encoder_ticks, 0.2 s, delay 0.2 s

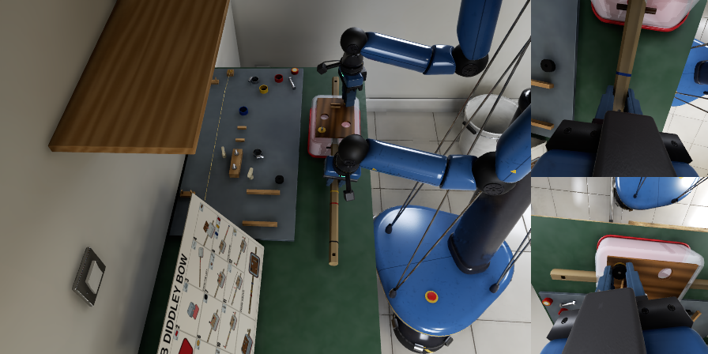R joints 20 -14 117 0 -103 158, 329 -308 92, 0 0 -100, -2 100 0, 25. L joints -28 5 89 13 -81 -79, 444 -30 53, 9 -30 -95, -95 25 -17, 23. Torso joints 816. Base. Camera 687 723 1142, -4 -60 -80, -98 16 -8
2280,1888,3383,2049,874,3848,25,1734,2103,3059,2194,1127,1147,23,816,0,0,2048

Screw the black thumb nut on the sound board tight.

2280,1888,3385,2049,873,3848,35,1733,2103,3059,2193,1127,1148,12,816,0,0,2048
